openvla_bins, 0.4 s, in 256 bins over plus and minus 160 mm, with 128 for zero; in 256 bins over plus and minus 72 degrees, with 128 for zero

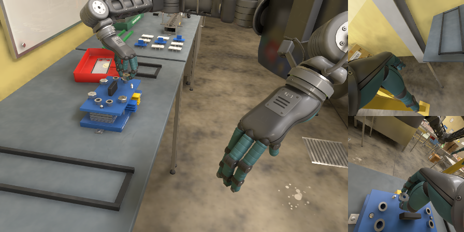R -168 -145 927, -4 83 56, 87 31 -39, 22, tips 15 26 124, 24 64 126, 7 62 125, -11 43 56. L 129 76 443, -5 83 56, 85 -26 46, 96, tips 15 12 123, 21 -106 124, 4 -106 125, -12 -107 122. Base. Camera 533, 5 -83 -56

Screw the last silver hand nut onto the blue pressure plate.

135 134 132 128 128 128 18 128 128 128 128 128 128 128 128 128 128 128 128 128 128 128 128 128 128 255 128 128 128 128 128 128 128 128 128 128 128 128 128 128 128
